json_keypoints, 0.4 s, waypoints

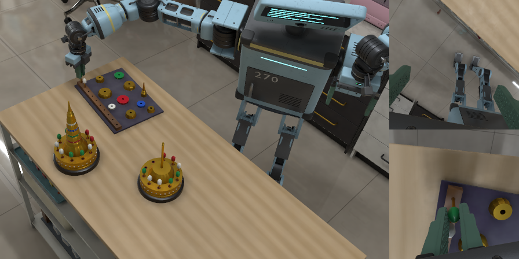R 230 -805 76, 0 0 -100, -99 15 0, 15. L 364 233 427, 0 0 -100, 0 -100 0, 110. Base. Camera 1525 57 1356, -67 -17 -72, -34 94 9
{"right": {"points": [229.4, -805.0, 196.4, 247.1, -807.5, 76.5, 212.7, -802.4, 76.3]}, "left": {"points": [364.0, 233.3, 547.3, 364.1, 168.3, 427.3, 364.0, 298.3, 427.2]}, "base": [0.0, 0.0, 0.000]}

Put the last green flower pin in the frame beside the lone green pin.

{"right": {"points": [235.2, -797.3, 280.3, 245.5, -798.6, 160.3, 225.8, -795.7, 160.3]}, "left": {"points": [363.7, 233.6, 547.3, 363.9, 168.5, 427.3, 363.7, 298.5, 427.3]}}
